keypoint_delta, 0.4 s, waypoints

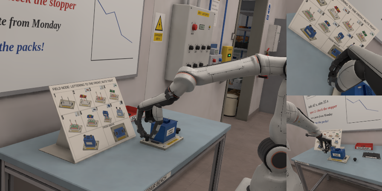R 62 440 1308, -1 100 1, -86 -1 51, 20, tips 21 45 176, 33 84 178, 9 87 178, -14 57 86, -30 57 77. Base. Camera 513, 2 21 98, 99 -10 0

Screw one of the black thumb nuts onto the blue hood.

R535438556488501507515501492t501514496i499494498m500494497r499502494l500501496 B500500500
